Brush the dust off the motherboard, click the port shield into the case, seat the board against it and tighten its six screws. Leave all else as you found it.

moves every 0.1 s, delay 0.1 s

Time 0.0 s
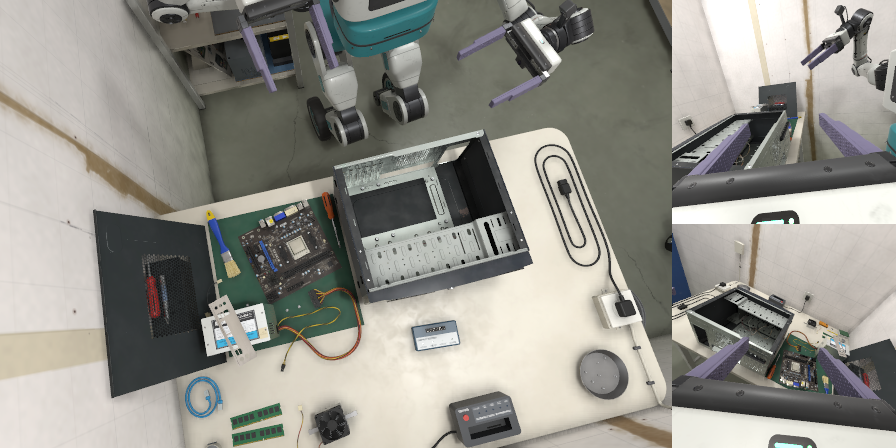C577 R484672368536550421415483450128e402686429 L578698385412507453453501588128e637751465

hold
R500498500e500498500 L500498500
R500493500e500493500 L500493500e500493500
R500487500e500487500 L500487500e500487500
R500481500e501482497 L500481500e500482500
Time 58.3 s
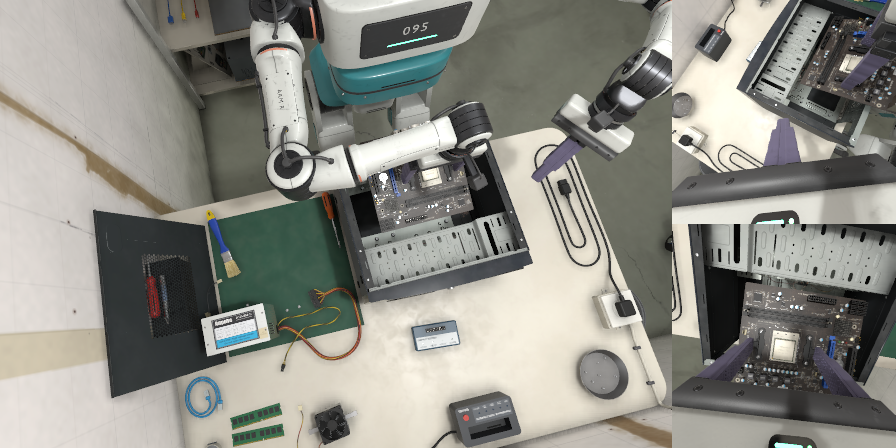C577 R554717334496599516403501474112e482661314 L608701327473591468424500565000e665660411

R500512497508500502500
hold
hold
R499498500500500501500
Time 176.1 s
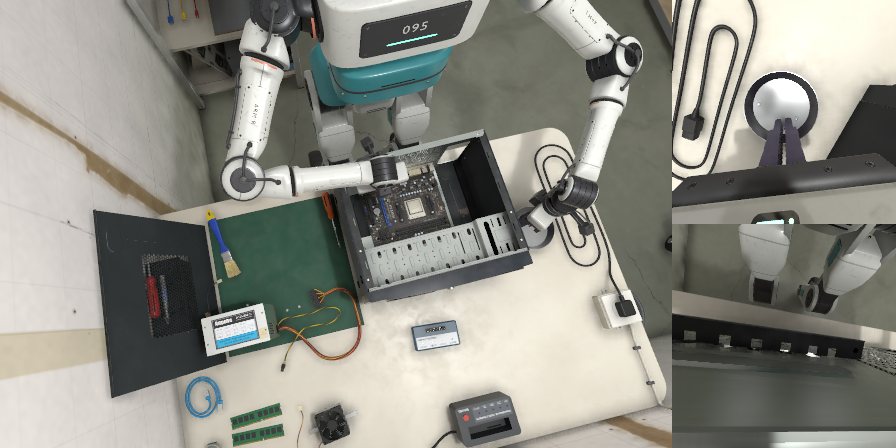C577 R530768344507598520596488525007e453684321 L632772320500600500429500430001e652689390

hold
hold
L500502500
R501500500500501500500 L500503500
hold
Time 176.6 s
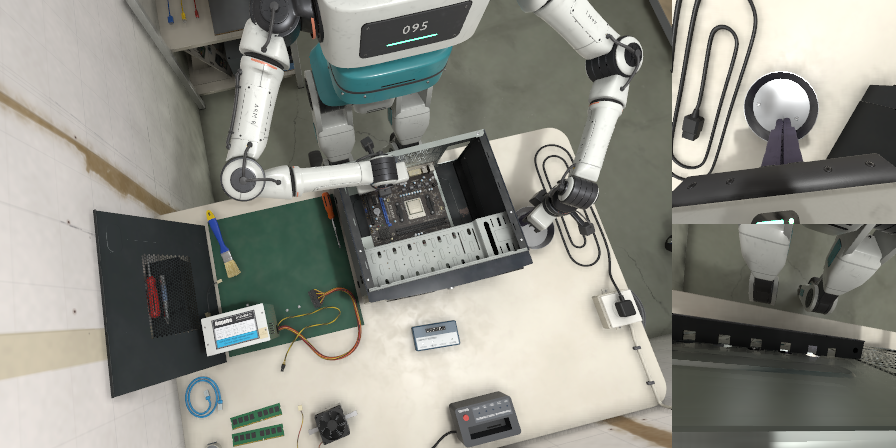C577 R530768344507598520596488525007e453684321 L632772319500600500429500430001e652689390

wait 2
R500500500500500500503
hold
R500497499 L500497500
R499492497 L500486500
R498486495 L500475500
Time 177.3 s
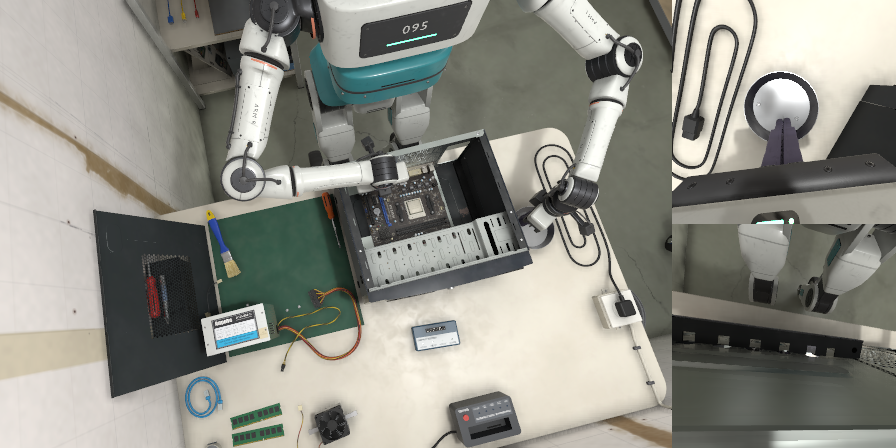C577 R530767344507598520596488524009e452684321 L632771320500600500429500430001e652688391

R499482493500499500500 L500472501
R500478488 L500473500
R502473482 L500473500
R503476482 L500473500
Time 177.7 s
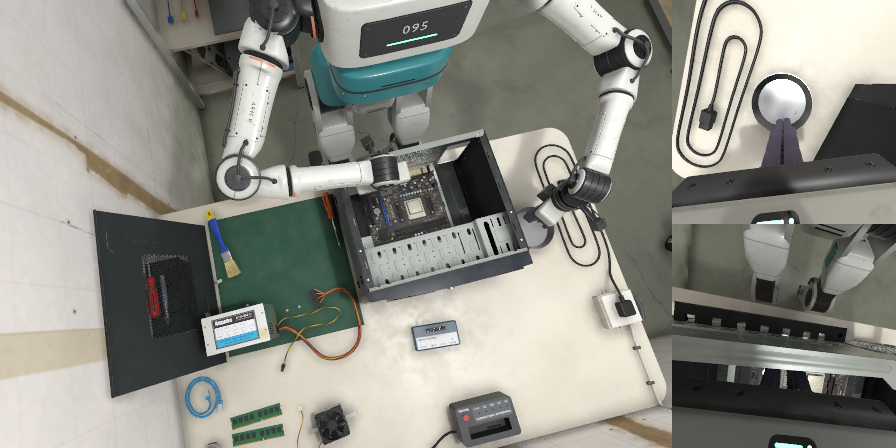C577 R530758340507598520596488525009e451678319 L632759320500600500429500430001e655684391

R502486489 L500473500
R501495496 L500478499
L500488500
L500496500
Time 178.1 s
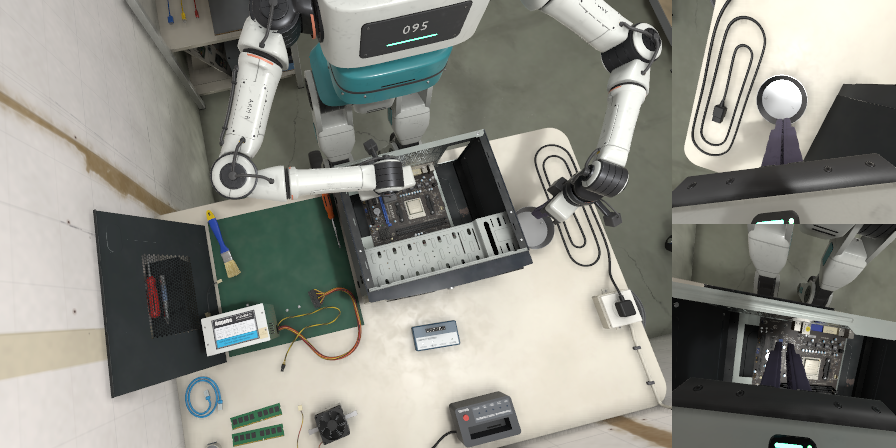C577 R531752336507598520596488525009e452676318 L632748319500600500429500430001e656681391

R500500500 L500499500
hold
hold
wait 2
R501483497502502499500 L500478500
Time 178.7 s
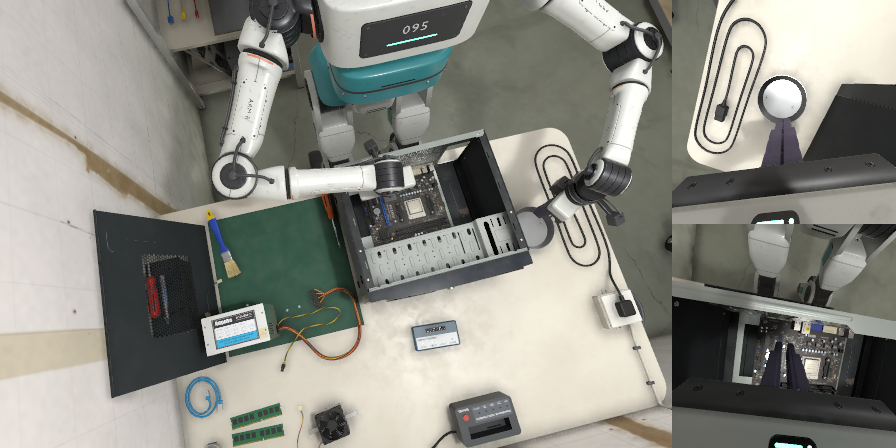C577 R531752336507598520596488525009e452676318 L632748320500600500429500430001e656680391

R502467495504504498509 L500456500
R503469495507507496500 L500447500
R505479494510511495500 L499449500
R506483494512512495500 L498454499500501501500
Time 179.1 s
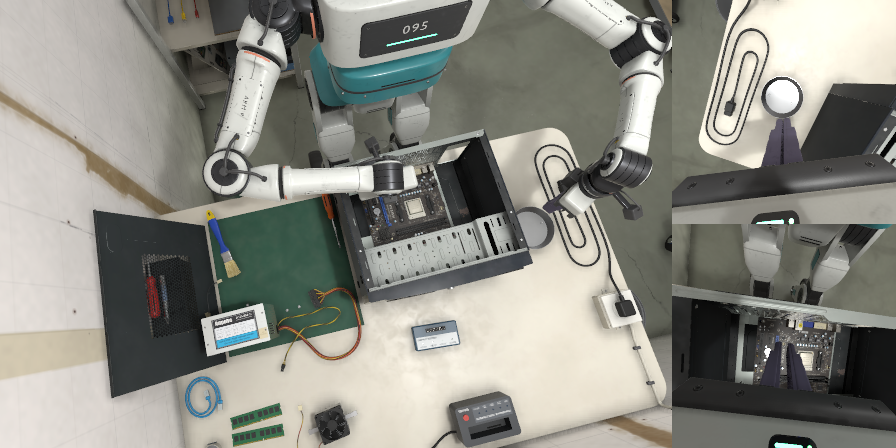C577 R532741334513596526597482516018e447673319 L632730320500600499429499430001e657674389

R507483494512512494500 L495462499498502504500
R507482494512512494500 L489473498496502508500
R507482494512512494500 L485483498494503511500
R507483493512512494500 L482490497493503514500
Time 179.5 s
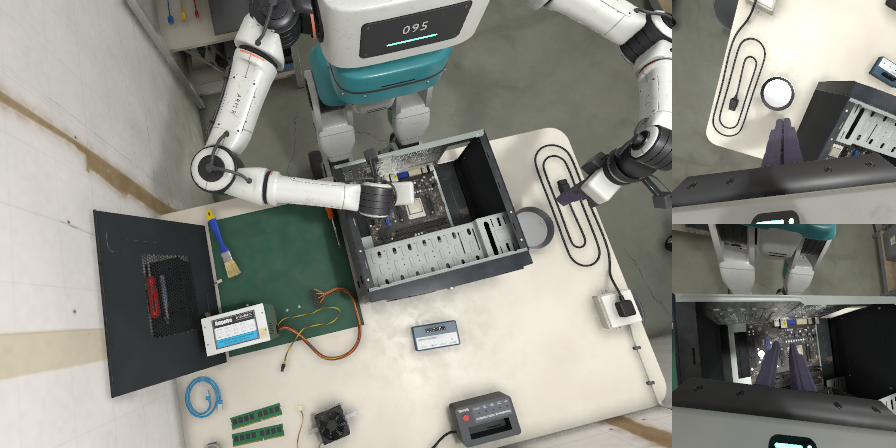C577 R535733331527588540596473494018e443673321 L628715319492600495427490432001e658670391

R507483493512512495500 L480493497492504515500
R507482493511512495500 L479494497492504516500
R507481493511512494500 L479493497492504516500
R507482493512512494500 L480492497491504515500
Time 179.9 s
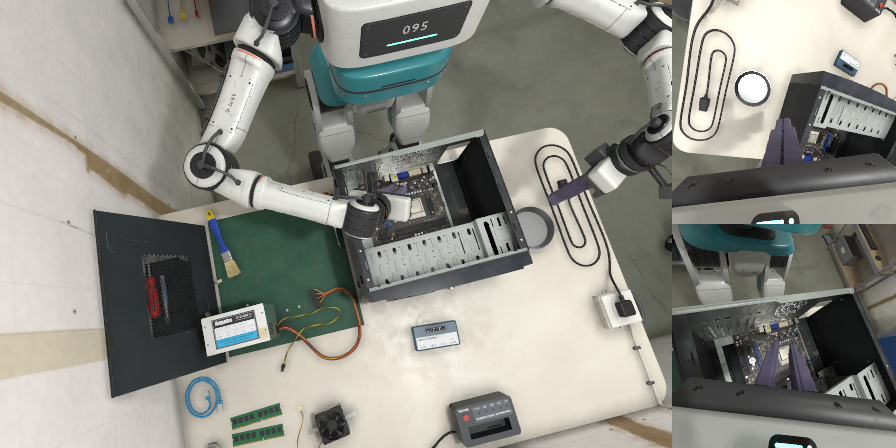C577 R538724327544575549589468468018e439675323 L618711317466592483429463440001e660672398

R507482492512512494500e492500504 L480492497491504515500
R507481492511512494500 L480492497492504516500
R507481492511512494500 L480492498492504516500
R506481492512512494500 L480492498491504515500
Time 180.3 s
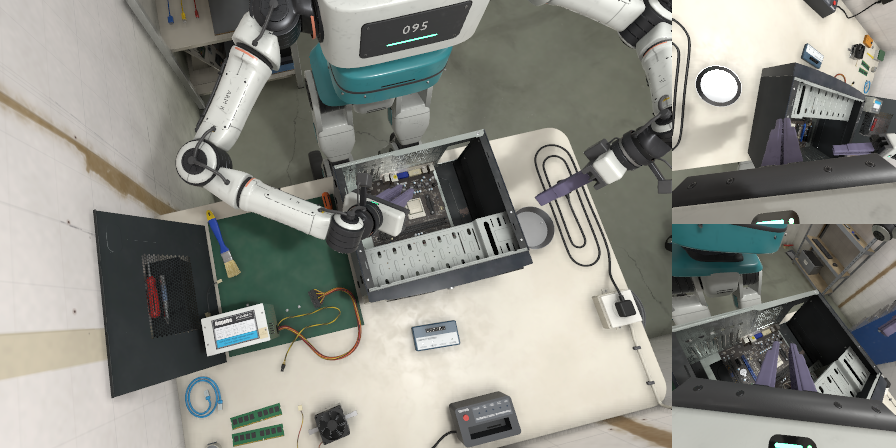C577 R541717324558564551580468450018e435675325 L611708316447581475436443449001e662675404

R506481491512511494500 L480491498491504515500
R507481491511511494500 L481491498492504515500
R507482491511512494500 L481491498492504516500
R506481491512512494500 L481490498491504516500
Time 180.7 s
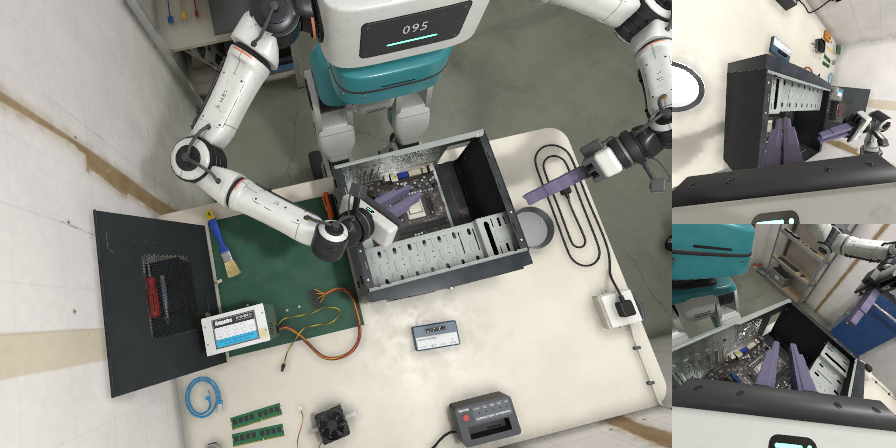C577 R544709320572549550567472431018e432677328 L602704315429563469448423462001e661679409

R506481490512512494500 L481490498491504515500
R506481490512512495500 L481491499492504515500e497511504
R506481490512512495500 L481491499492504516500
R506481490511512494500 L482490499492504515500
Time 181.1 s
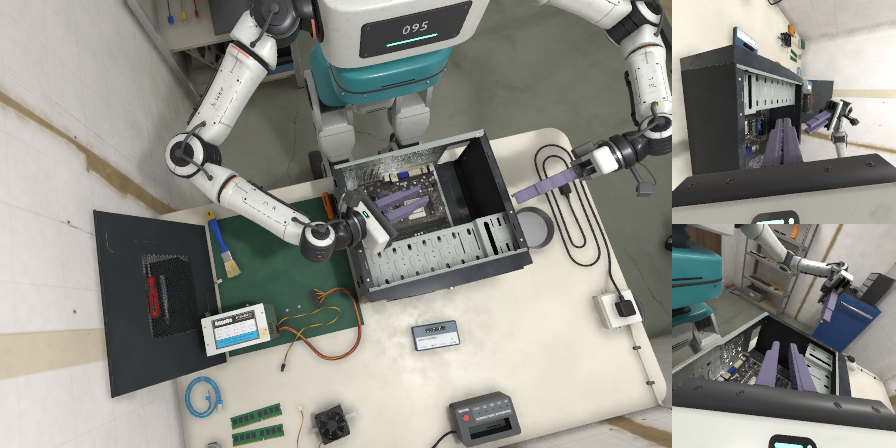C577 R547700316584534543551482416018e428679330 L594700315415541467466409475001e660685411

R506482490511512494500 L483490499492504515500
R505481489511512494500 L483489499491503515500
R507482490511512494500 L482490500491503516500
R515486494509509495500 L483490500492504516500
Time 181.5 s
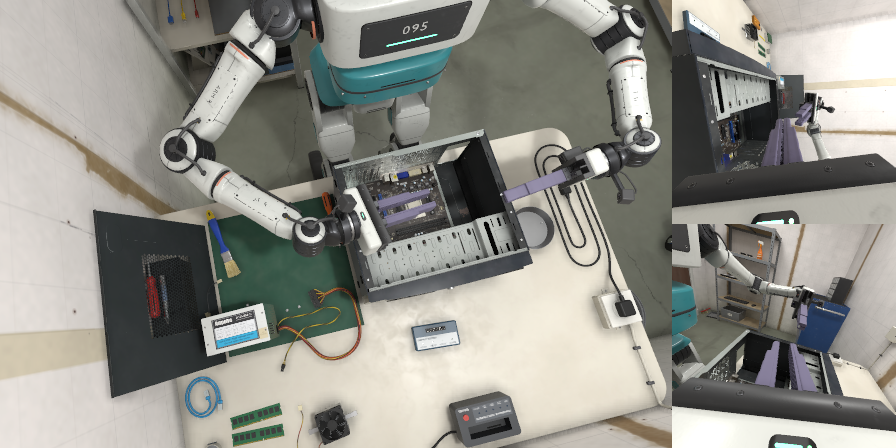C577 R550691311594519529531495405018e425680334 L585694314406512469490401491001e655694410

R522493498507506496500 L483490500492504515500
R519498501504504498500 L481490499492504513500
R511500502 L476490497494503511500
R504500501 L465491494496502507500
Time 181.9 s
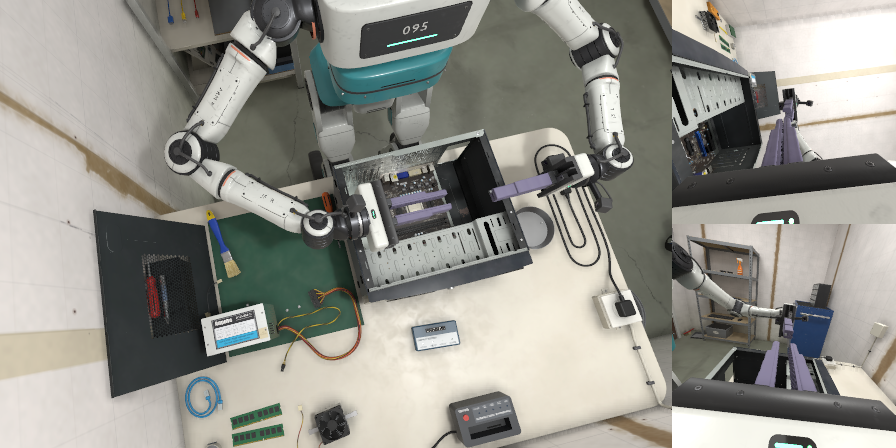C577 R557689311596514525525501403018e427682332 L578691314404491474508400502001e648704405

L459493491498501503500
L470495493
L486498497
L496500499
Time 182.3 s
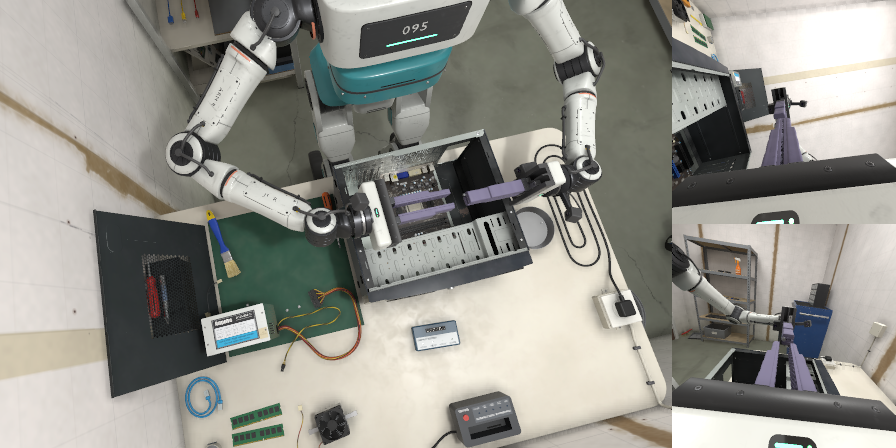C577 R557689311596514524525500403018e428683332 L564688311404486475513401504001e643707400

hold
R500500500
hold
hold
R505501501
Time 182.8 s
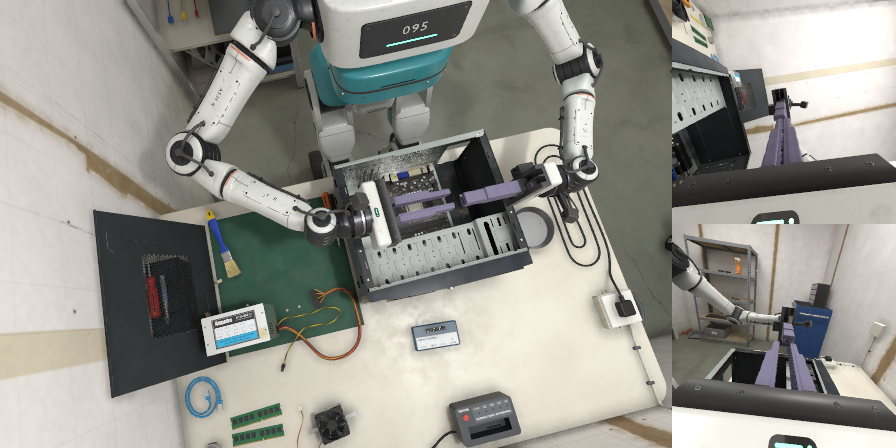C577 R557689311596514524525500403018e428683332 L563688311404486475513401504001e643707400

R509502503
R510502503e506499495
R509502503e506498495
R507502501
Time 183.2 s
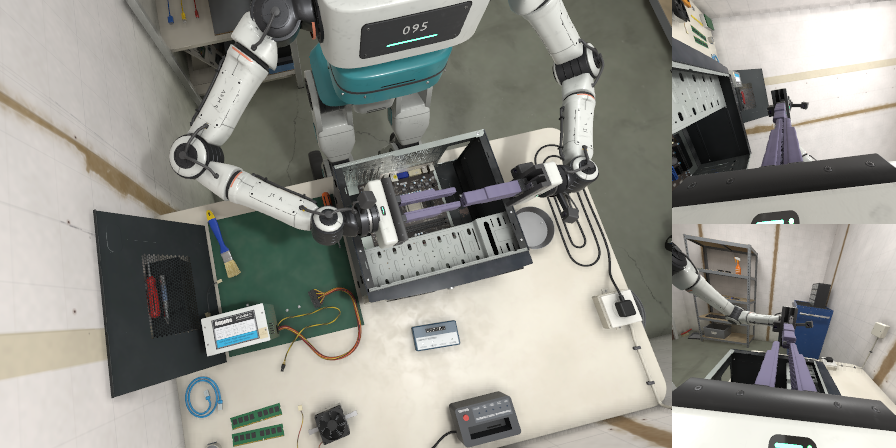C577 R561690312596514525525500403018e430683330 L563688311404487475513401504001e643707400

hold
L500500500
R500500500
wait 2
R500500500500499500496
hold
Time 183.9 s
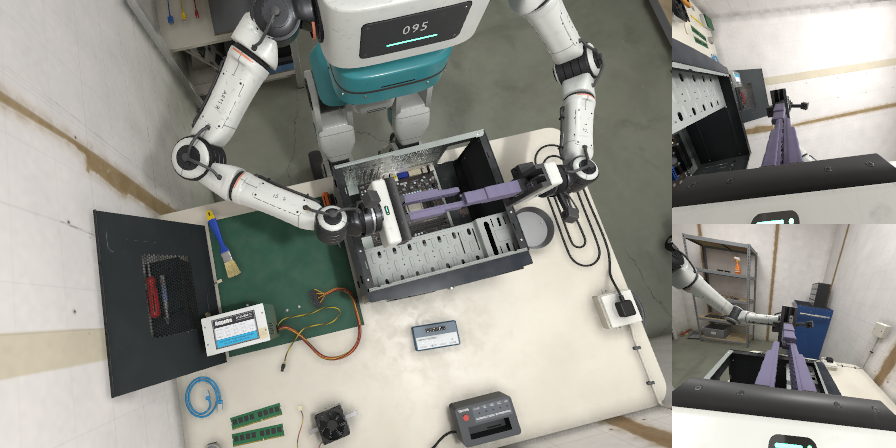C577 R562690312596514525525500403018e431683330 L563688311404487475513401504001e643707400

hold
hold
R500500500500501500496
hold
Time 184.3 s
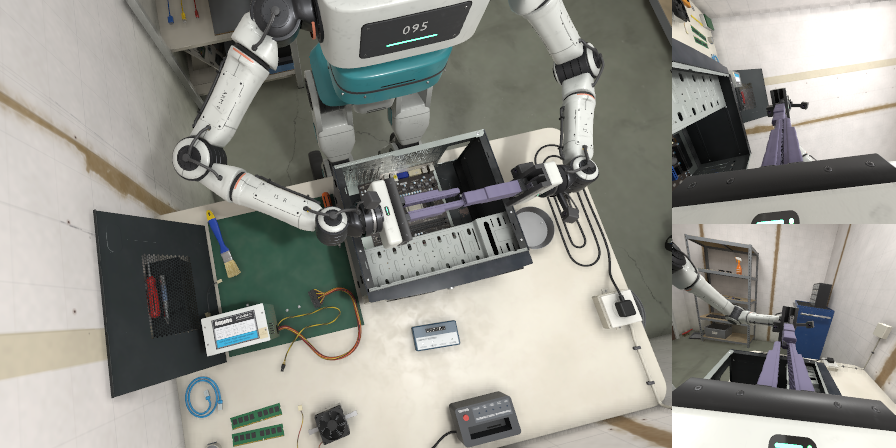C577 R562690312596514525525500403010e431683330 L563688311404487475513401504001e643707400

R500500500500500500497
hold
R500500500500500500497
hold
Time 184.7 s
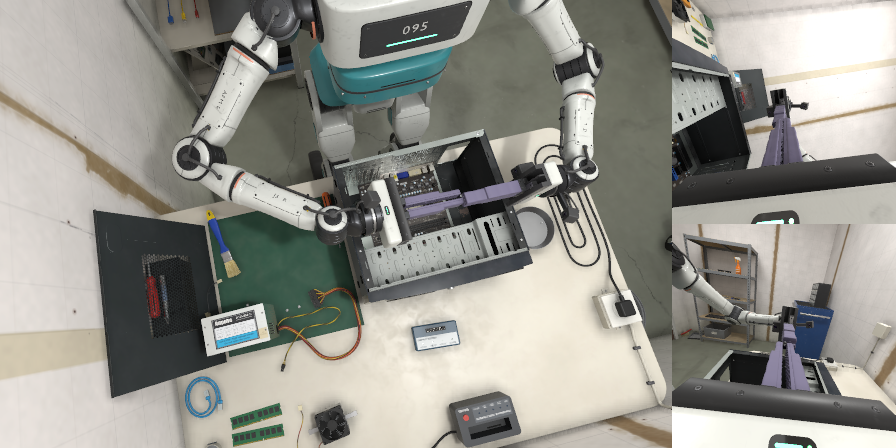C577 R562690312596514525525500403007e431683330 L563688310404487475513401504001e643707400

hold
hold
L500500500500500500511
hold
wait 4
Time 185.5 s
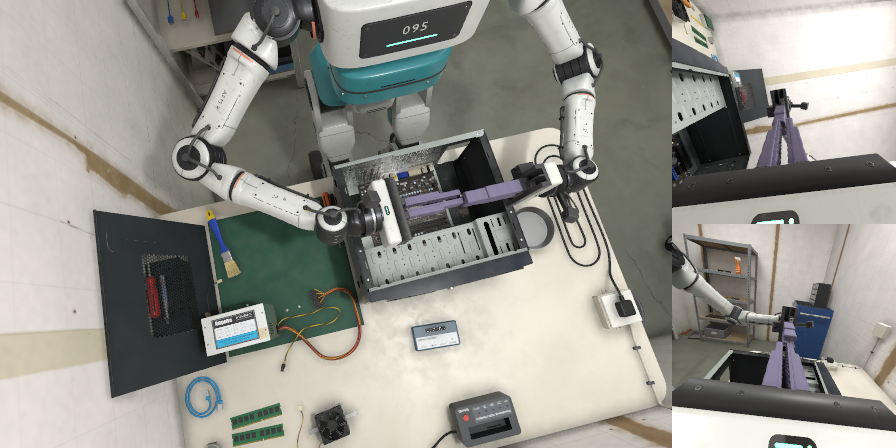C577 R562690312596514525525500403006e431683330 L563688311404487475513401504012e643707400

L509501502
L524504506
R498500500 L528504507
R495499499 L517502505
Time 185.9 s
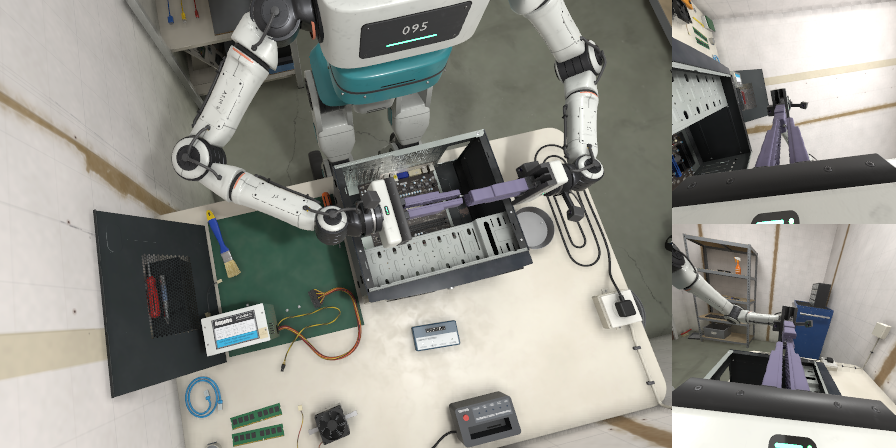C577 R562690312596514525525500403006e431683330 L570689312404487475513401504012e646706404

R493499498 L506501502
R493499498
hold
R499500500
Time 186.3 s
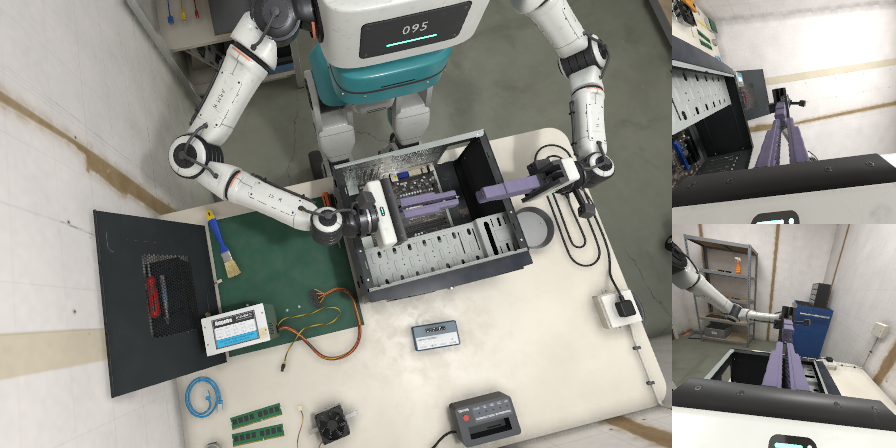C577 R560690312596514525525500403006e429682331 L573689313404487475513401504012e646706404

hold
hold
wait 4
L496500500481497495500
L492500500461494491500
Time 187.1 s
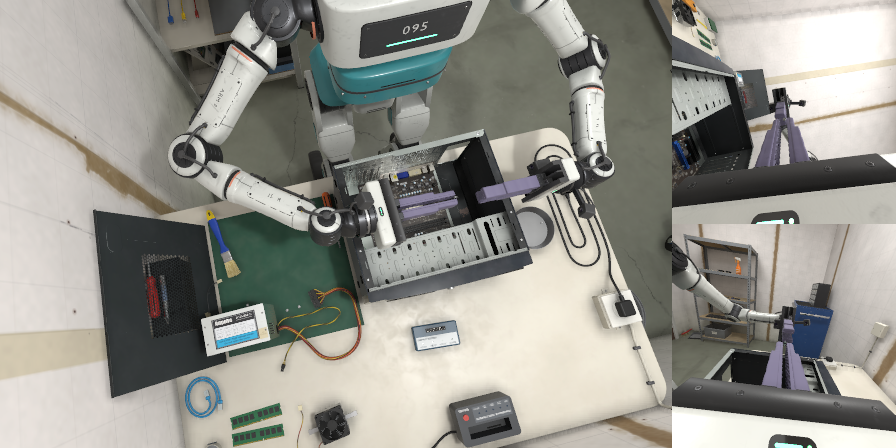C577 R560690312596514525525500403006e429682331 L572689313404487475510402515012e645707404

L490501500454494489500
L491501499454494488500
L491500499454493488500
L490500500454493489500
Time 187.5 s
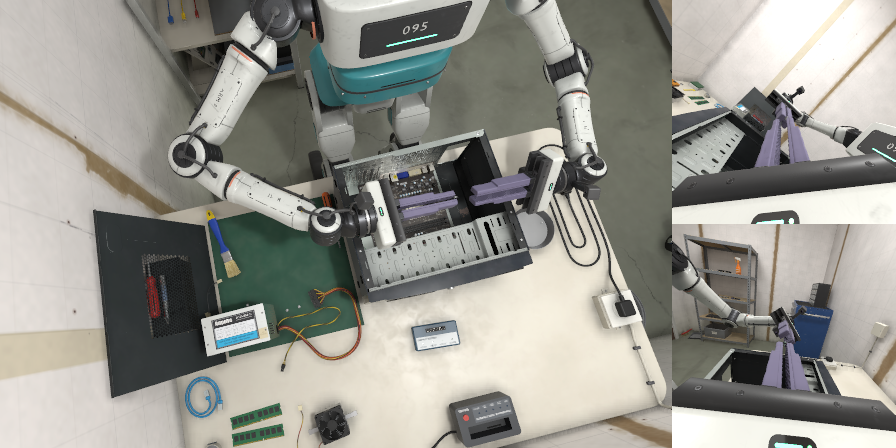C577 R559690312596514525525500403006e429682331 L568689313404486475489435575012e638713403

L490501500454494489500
L491501500457494489500
L491500499469495492500
L490499498481497496500
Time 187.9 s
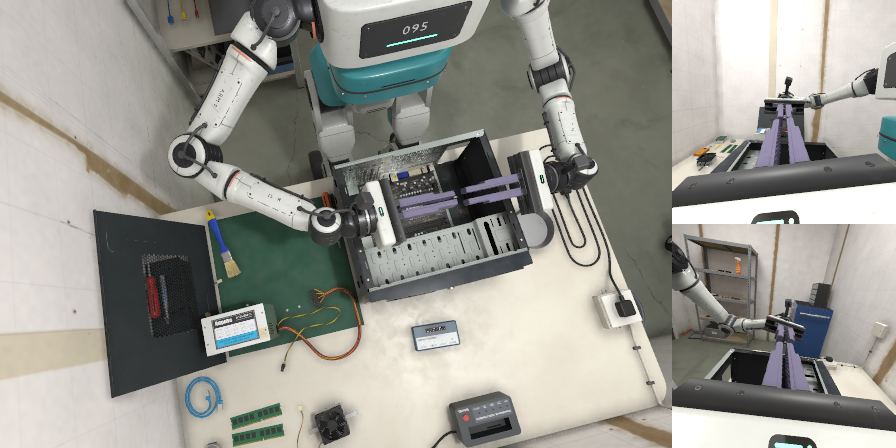C577 R559690312596514525525500403006e429682331 L564690313404486475476492597012e631719402

L489499498491499498500
L490498498
L494499499
L497500499
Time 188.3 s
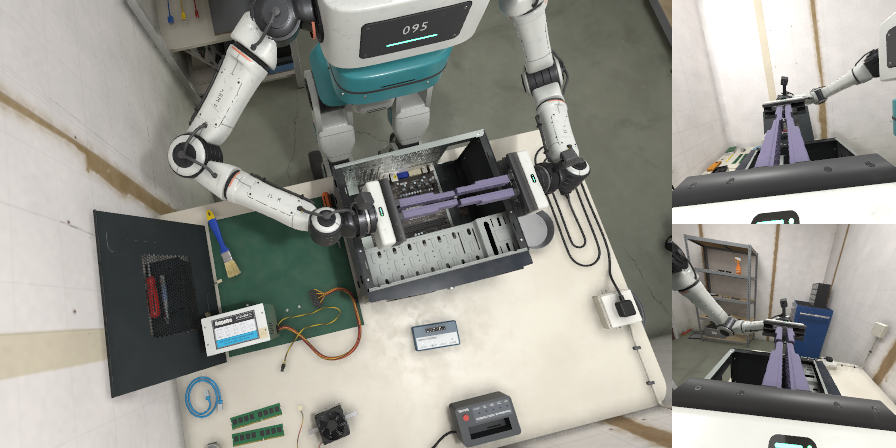C577 R559690312596514525525500403006e429682331 L560689312404486475475500597012e629720401

hold
hold
hold
L500500500500500500488
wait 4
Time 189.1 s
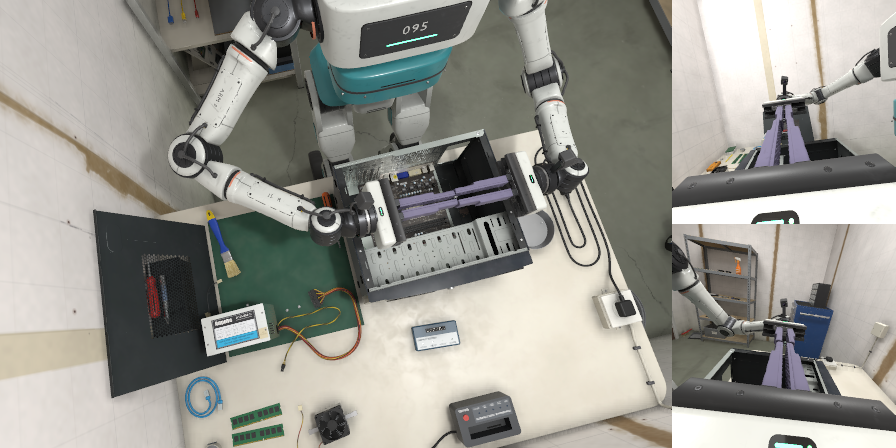C577 R559690312596514525525500403006e429682331 L560689312404486475475500597006e629720401

hold
hold
hold
R500500500500500500506
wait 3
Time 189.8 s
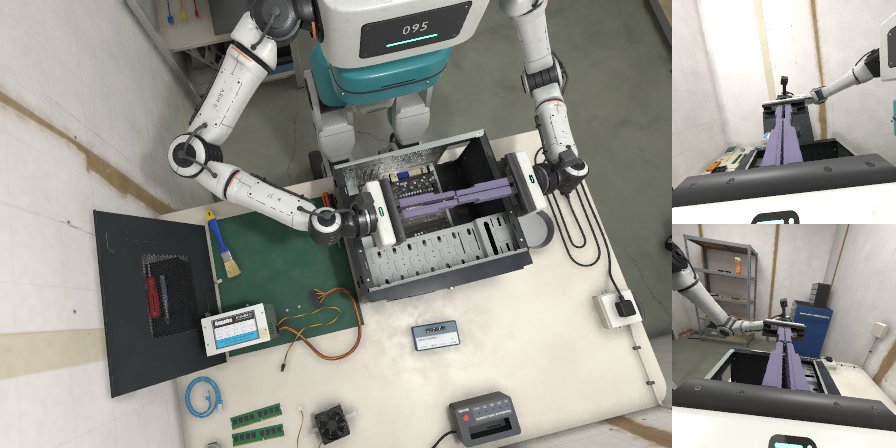C577 R560690312596514525525500403012e429682331 L560689312404486475475500597001e629720401

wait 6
R500500500500500500497
R500500500500500500497
hold
hold
R500500500500500500497
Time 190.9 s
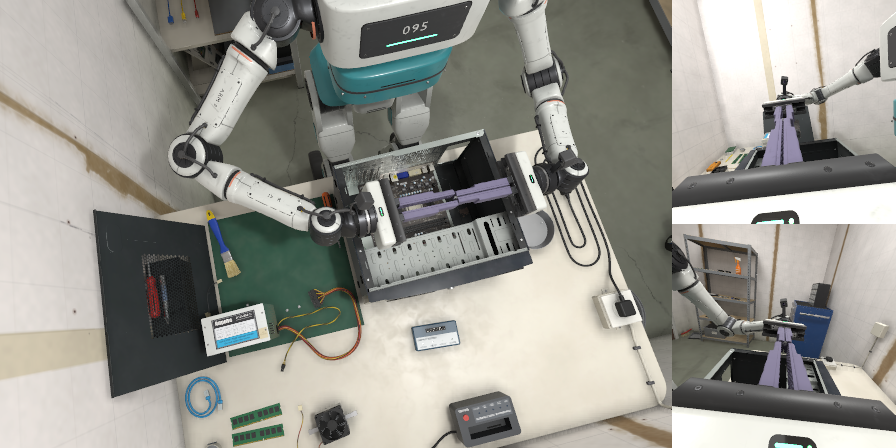C577 R560690312596514525525500403009e429682331 L560689312404486475475500597001e629720401

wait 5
L500500500500500500511
hold
hold
hold
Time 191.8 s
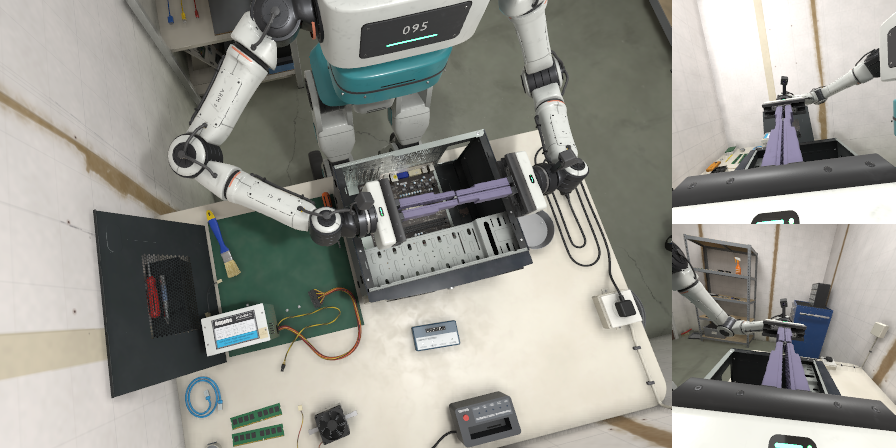C577 R560690312596514525525500403007e429682331 L560689312404486475475500597002e629720401

hold
hold
L509501502
L525503506
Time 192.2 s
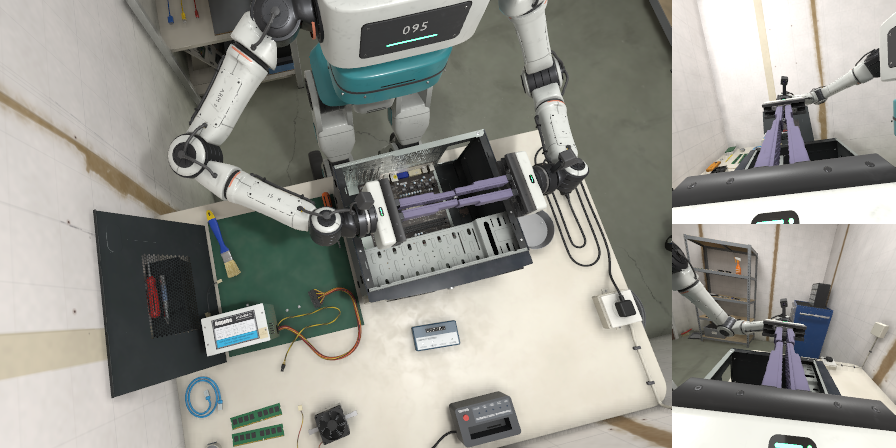C577 R559690312596514525525500403007e429682331 L561689312404486475475500597012e630719401

R498499500 L528504507
R495499499 L517503505
R492499498 L506501502
R493499498
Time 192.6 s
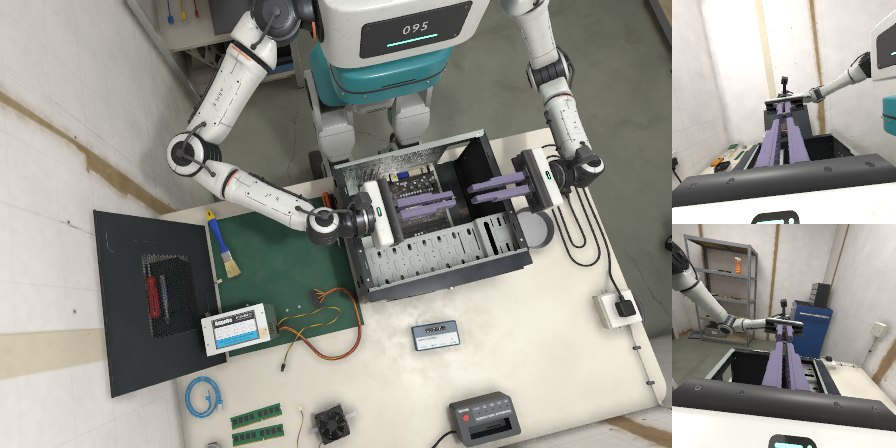C577 R557689311596514525525500403007e428682332 L569690314404486475475500597012e632718404

hold
R499500500 L500500500
hold
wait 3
R497511501497500507500 L519503505500500499500
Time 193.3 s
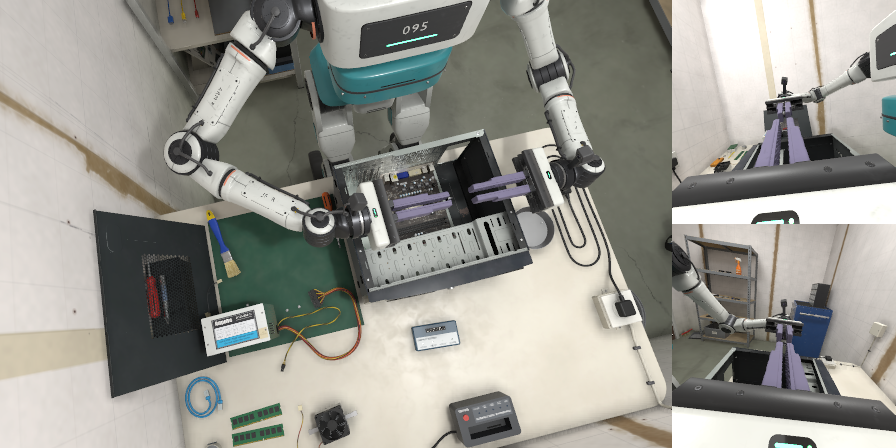C577 R557689311596514525525500403007e427682332 L569690314404486475475500597012e632718404

R494522502494501514500 L537507510500501498500
R493525503493502517500 L534508510501502493500
R492525503494502517500 L519507508501503488500
R491525501494502517500 L510507507501504485500
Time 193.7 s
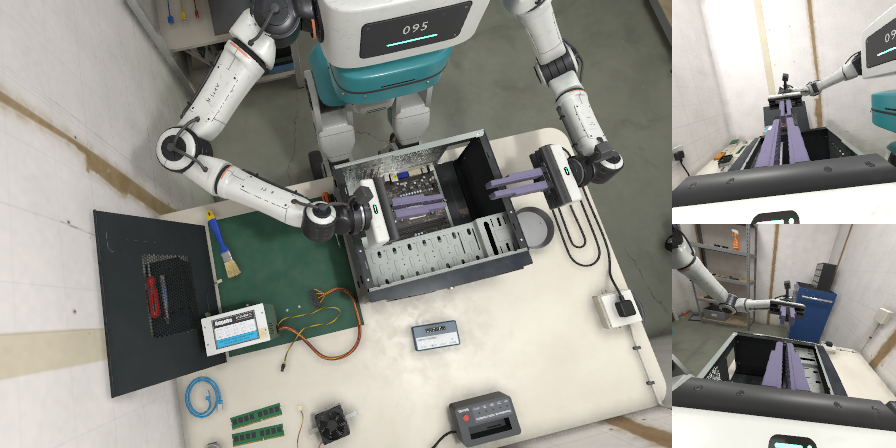C577 R554698312591535521523497403007e425673331 L582693318403493477476501597012e640713406

R491525501494501517500 L507508506501504483500
R491524502494501517500 L507507506501504482500
R491524503494502517500e507478492 L507507506501504483500
R491524503493502518500e509478491 L507507505502504483500
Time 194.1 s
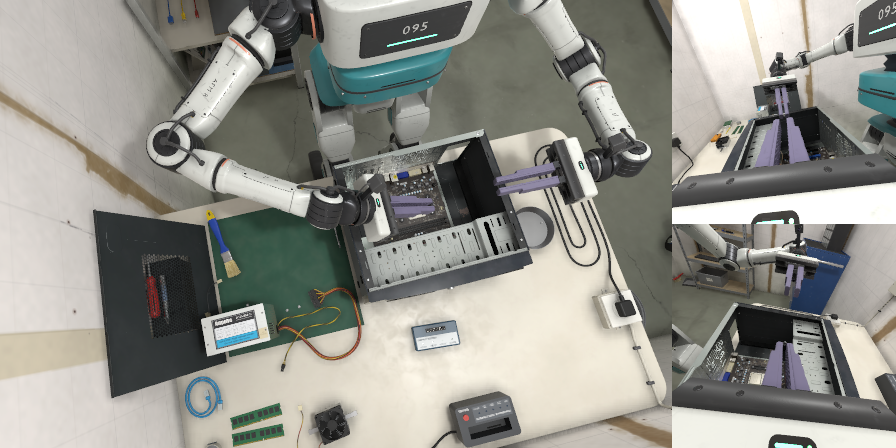C577 R550709313580558515522494403007e426665328 L585696321403518483483505598012e647705404

R490524502493501518500e510482491 L507508506502504482500
R489524501494502517500e512485491 L508507506501504482500
R489523502494502517500e516485489 L508507505501504483500
R490522501494502517500 L508507505501504483500
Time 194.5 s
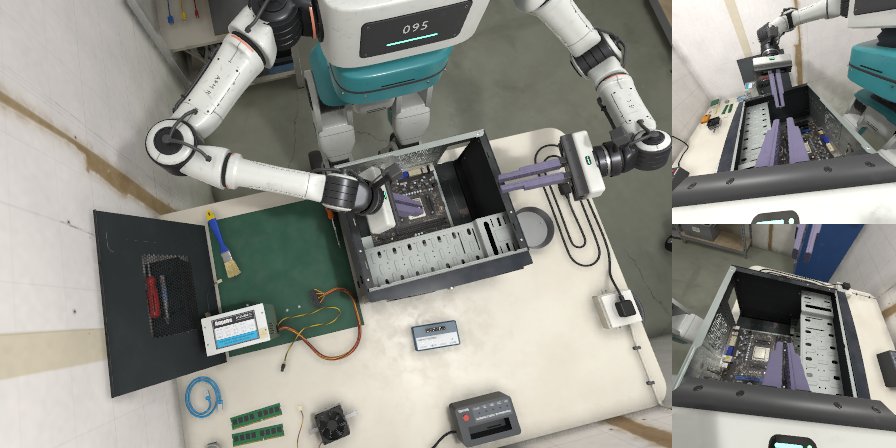C577 R546720314563578506521490403007e431657324 L588699323411544489491506599012e651697400

R490522501494502517500 L509507506501503483500
R489522502494501517500 L509506506501503483500
R489522502494501517500 L509506506501504483500
R489522501493502517500 L510506505501504483500
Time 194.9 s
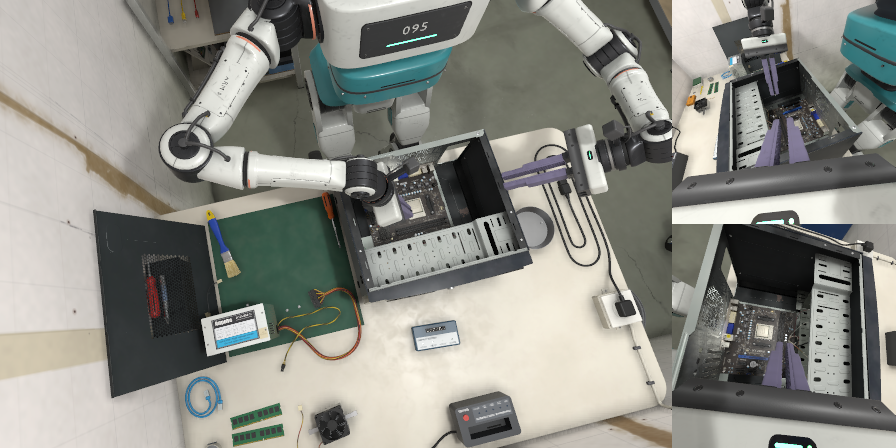C577 R540731314538592495523486404007e441654319 L592703326427568495498505600012e653690396

R489522501493502517500 L510505505501504483500
R488521502494502517500 L510505506502504482500e502484488
R489521501494502516500 L510505506502504482500e503481489
R493526497495501513500 L510505505501504483500e504478491
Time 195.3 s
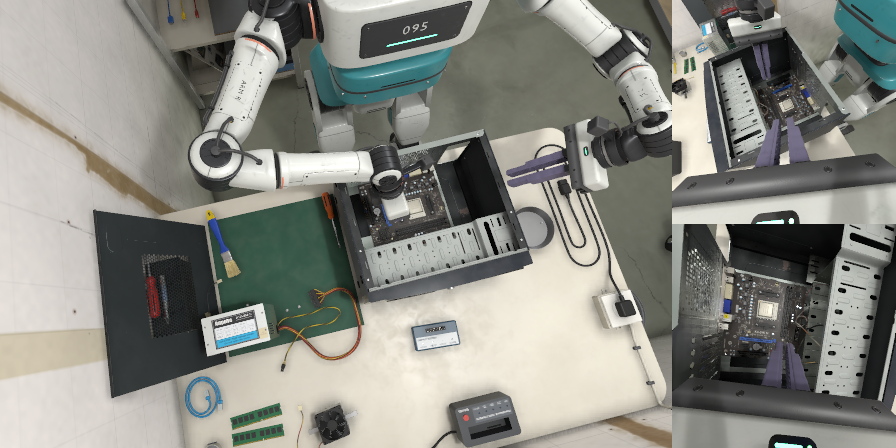C577 R536739315516598486524482404007e455652315 L596705328444583500505503600012e654683390

R497531495497501509500 L510504505501504484500e504479492
R499524496498500505500 L507503504501502489500e503484495
R500512497 L504501501500501495500e502491499
R501504499500500500500 Le501496500
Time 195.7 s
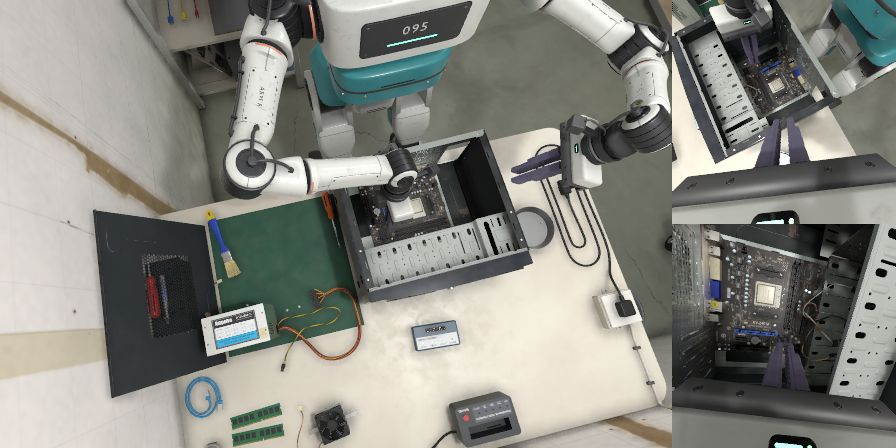C577 R535750313505598481525481405007e463656314 L600706330462592504509500600012e656676388

R501501500
L499500500500500500500
hold
hold
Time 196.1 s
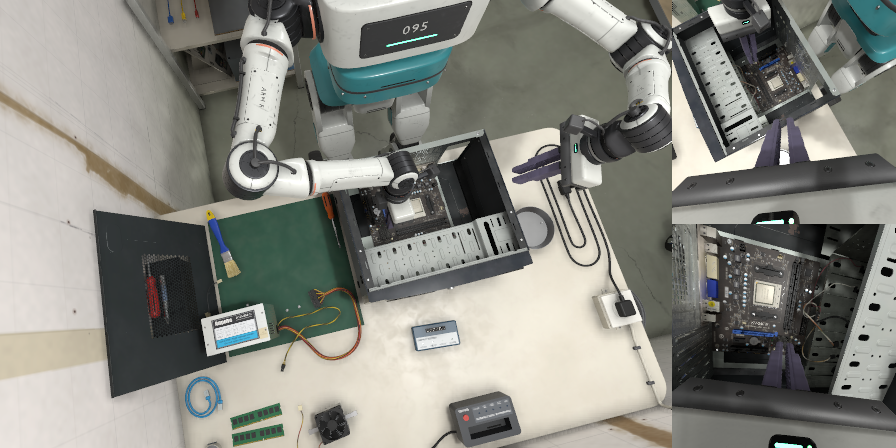C577 R535750313505598482525481405007e463656314 L600706330463593504510500600012e656676388

hold
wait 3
R501511497
R503522493
R503524493
